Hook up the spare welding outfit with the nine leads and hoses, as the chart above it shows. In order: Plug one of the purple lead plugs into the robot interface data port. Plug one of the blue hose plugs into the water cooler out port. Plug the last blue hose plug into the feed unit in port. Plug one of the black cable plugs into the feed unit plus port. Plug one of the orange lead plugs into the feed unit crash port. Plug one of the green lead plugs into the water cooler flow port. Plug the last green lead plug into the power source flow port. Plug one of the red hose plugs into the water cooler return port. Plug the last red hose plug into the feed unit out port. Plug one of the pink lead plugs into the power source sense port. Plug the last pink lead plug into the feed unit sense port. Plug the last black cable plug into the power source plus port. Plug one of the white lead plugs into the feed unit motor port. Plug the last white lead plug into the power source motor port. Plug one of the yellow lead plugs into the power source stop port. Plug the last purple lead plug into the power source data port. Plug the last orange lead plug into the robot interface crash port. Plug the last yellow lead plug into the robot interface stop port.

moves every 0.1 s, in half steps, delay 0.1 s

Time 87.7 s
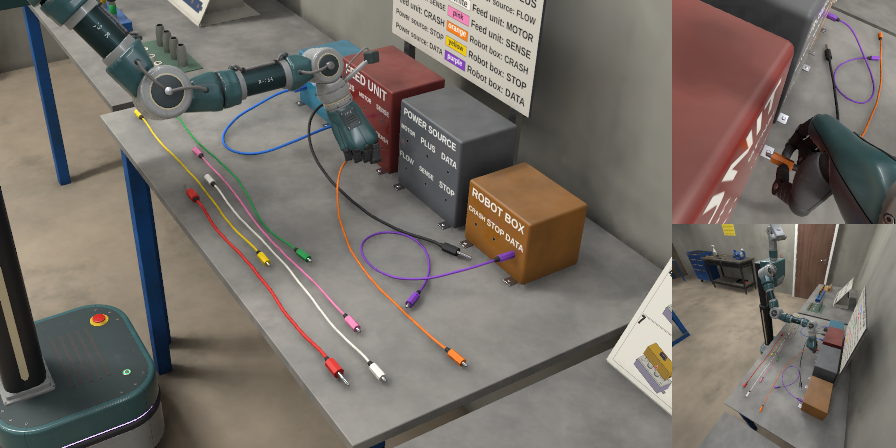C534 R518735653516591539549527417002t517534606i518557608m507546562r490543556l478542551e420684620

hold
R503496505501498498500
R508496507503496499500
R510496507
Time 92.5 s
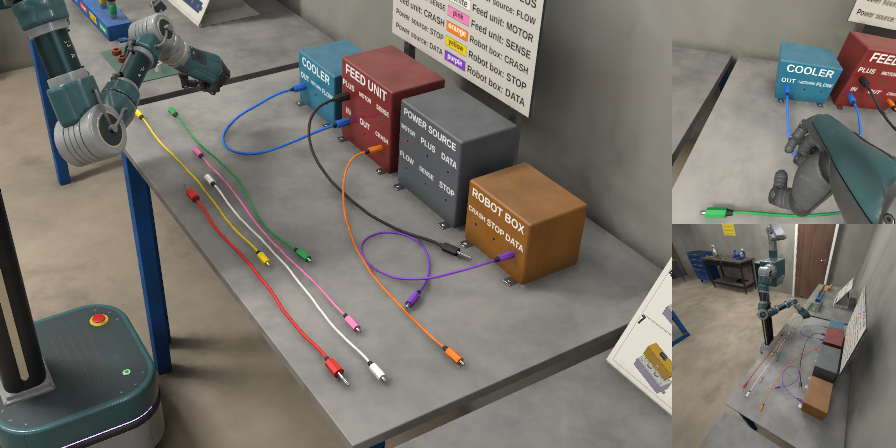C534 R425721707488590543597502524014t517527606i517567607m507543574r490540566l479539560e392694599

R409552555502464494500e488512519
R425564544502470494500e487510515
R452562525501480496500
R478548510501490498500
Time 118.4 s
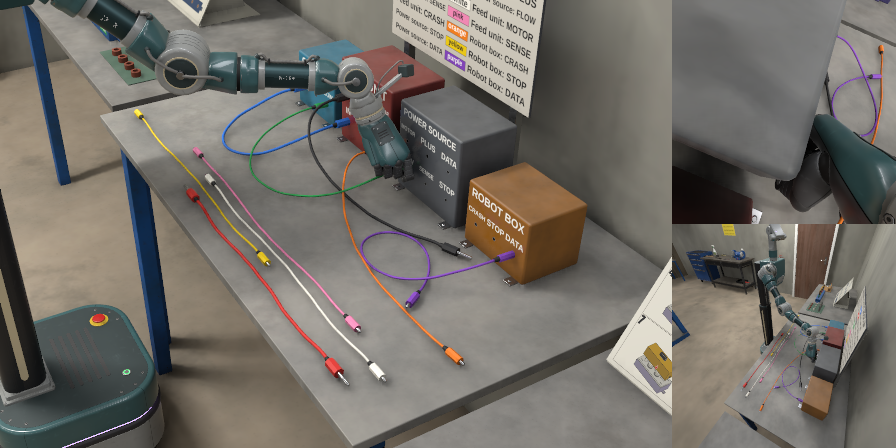C534 R533735636516591538546527415000t516541605i518563607m507545563r490543556l478541551e429675635

R505494512514506477500
R505494510514506477500
hold
hold
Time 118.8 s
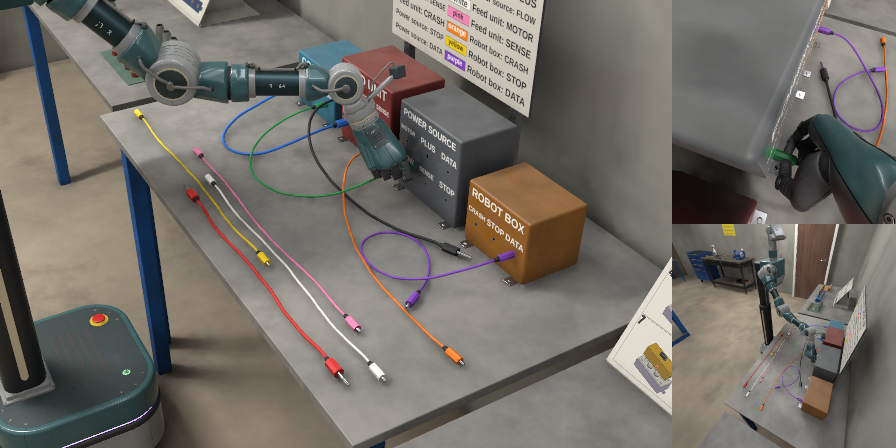C534 R533735637528586543545527415000t516541605i518563607m507545563r490543556l478541551e424681634

Rt506520486i505479487
R503496505t503510494i502489495
R497498501500500500500t500499500i500499500
R497498501i500501500
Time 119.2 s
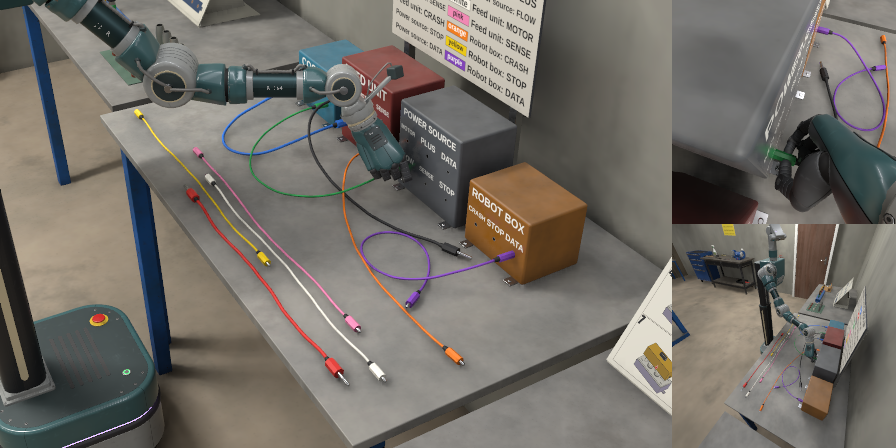C534 R533734637528586543546527415000t516540605i518563607m507545563r490543556l478541551e423681634

R497496501t500498500i500502500
R490478497t500498500i500502500
R476458488500496500500t500496501i500503500
R443456482499482497500t500490502i499505500m500499505r500499502l501498502
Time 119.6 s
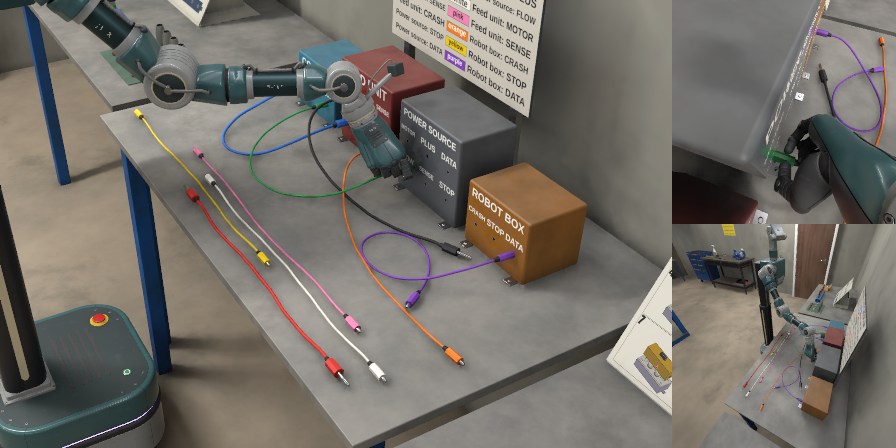C534 R533732636528586543546527415002t516538605i518566607m507545563r490543556l478541551e423682634

R406468479495466496500i499503500m500498507r500498506l500498505e417562451
R387484479494454494500t501492501i499500500m500499509r500498504l501498505
R386494483495450494500i500498500r500497504l500499503
R392500485495450494500t501498499m500501504r500498504l500500502
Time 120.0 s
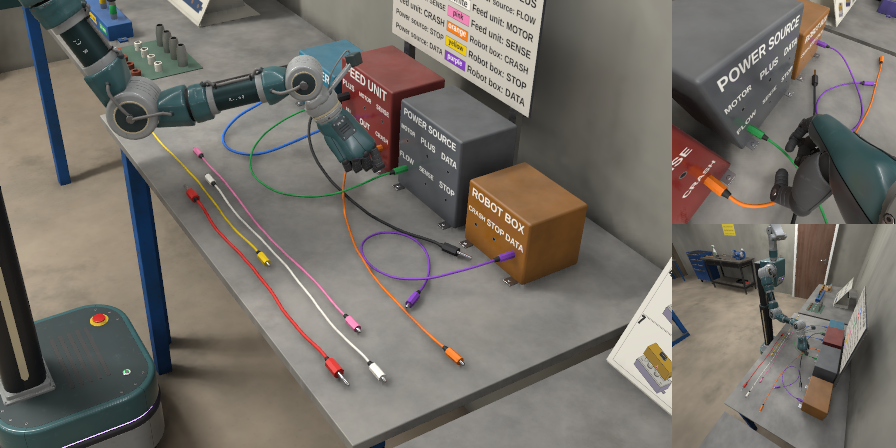C534 R513726632520587545566522428013t516528607i517569607m507543571r490541560l479539556e406694625

R397500487495450494500l500500502
R399500487496450492500m500500502
R401498488496450492500r500501502l501500502
R403498488496448492500
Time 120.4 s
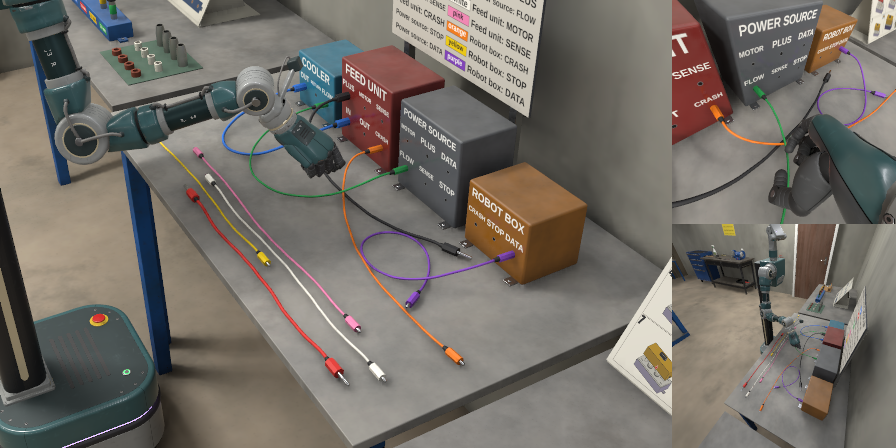C534 R488726629506589546590515460013t517527606i517567607m507544574r490539564l479539558e381700608

R406498487499448491500
R404500486500450492500l500500501
R403500488500450492500r500500501
R401500488500450492500
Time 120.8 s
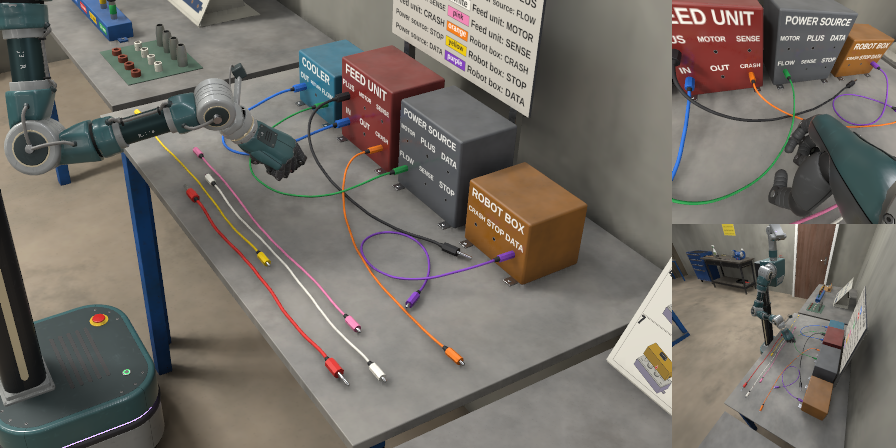C534 R470726627496590544599509490013t517527606i517567607m507543574r490540566l479539559e368698596

R397502487501450490500
R393506485503450490500
R393514487502452492500
R399526489504456493500
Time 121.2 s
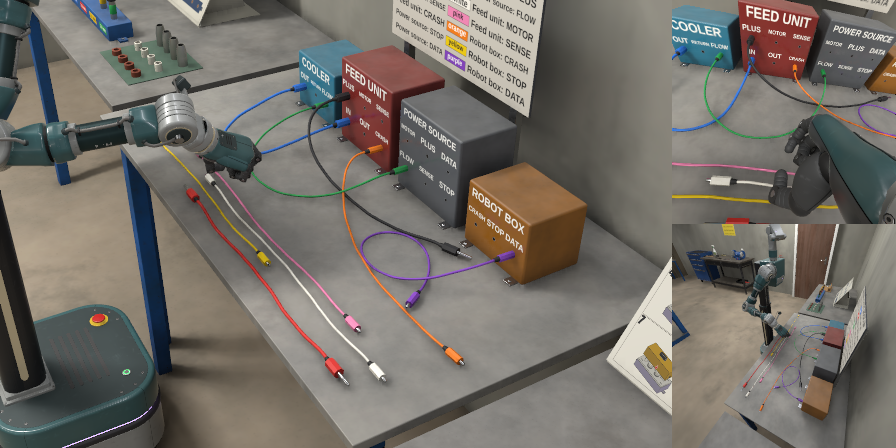C534 R445728624486590540595501531013t517527606i517567607m507543574r490540566l479539560e348687581

R411538491504462495500
R444542493503476497500
R477538499501488498500
R496526501
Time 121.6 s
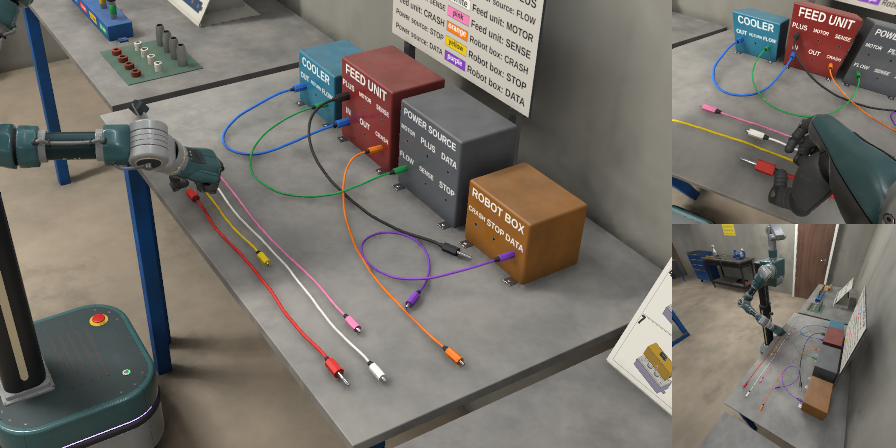C534 R432735623482590539588497548013t517527606i517567607m507543574r490540566l479539560e341683579

R499510502500498500500
hold
hold
hold
hold
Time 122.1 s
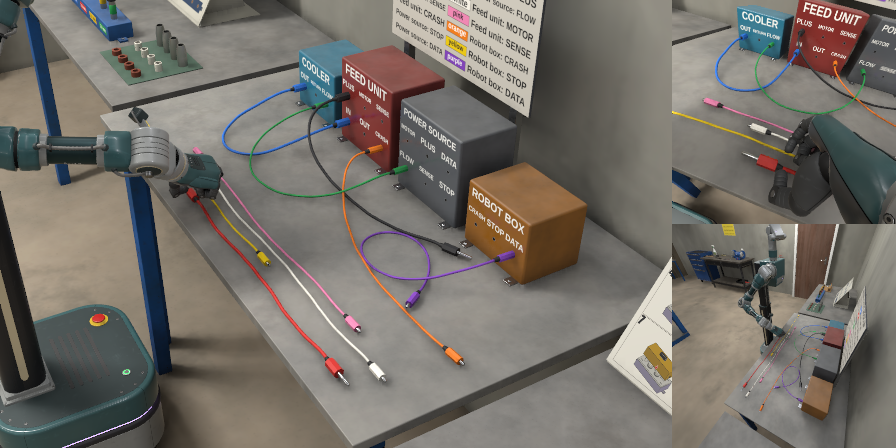C534 R432737623481590539587497549013t517527606i517567607m507543574r490540566l479539560e341683579

R501498503
R503498503
hold
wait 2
R503516499499498504500
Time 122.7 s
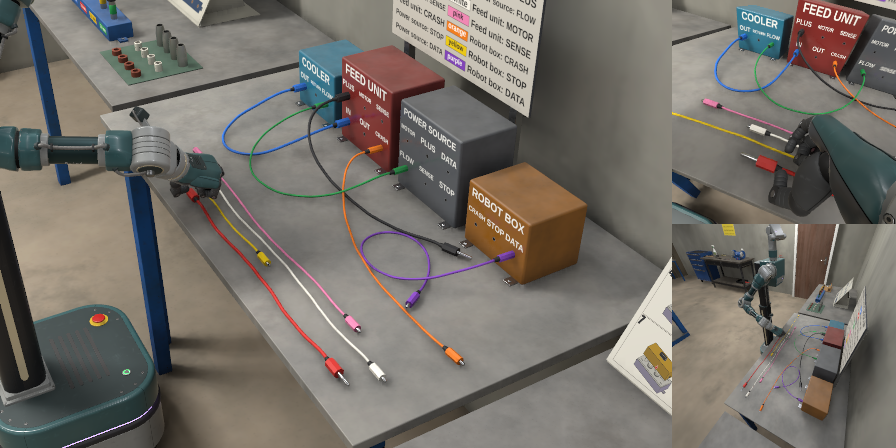C534 R432737623481590539587497549013t517527606i517567607m507543574r490540566l479539560e341683579

R506532495496498505500
R504540499
R498540506
R488526517
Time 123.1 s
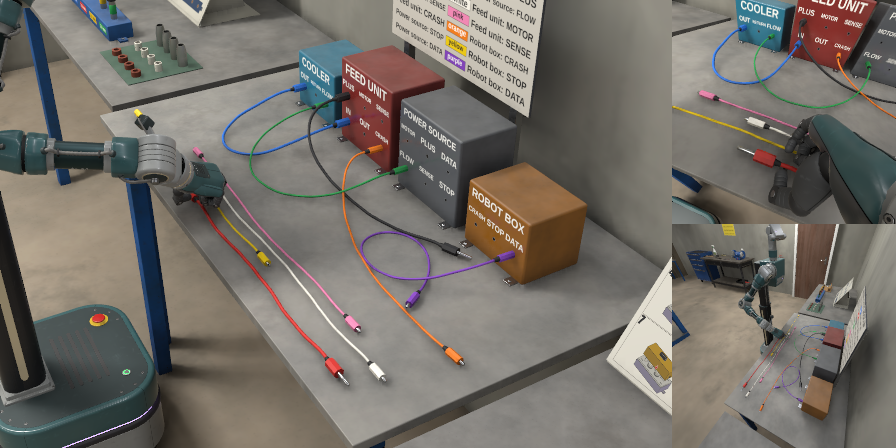C534 R433743622478590537587500550013t517527606i517567607m507543574r490540566l479539560e344684579

R483510526
R485500527
R490496520m499500500
R494498511
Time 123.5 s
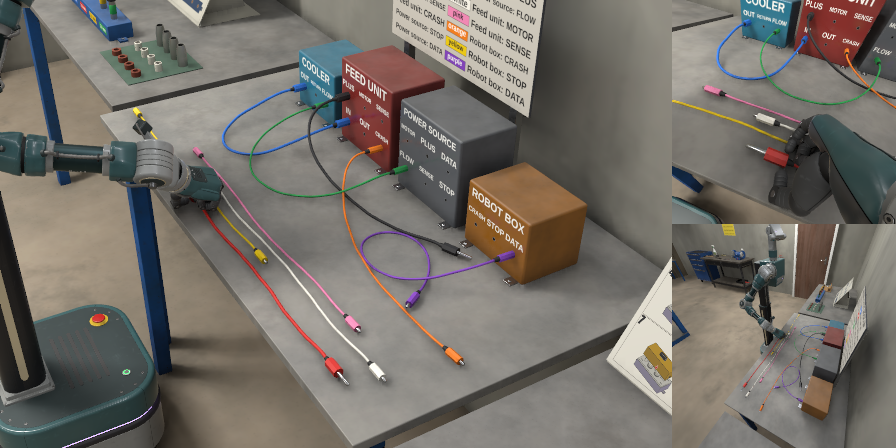C534 R431746626479590537587500550013t517527606i517567607m507543574r490540566l479539560e342686582

hold
hold
hold
Rt500504500i500495500
hold
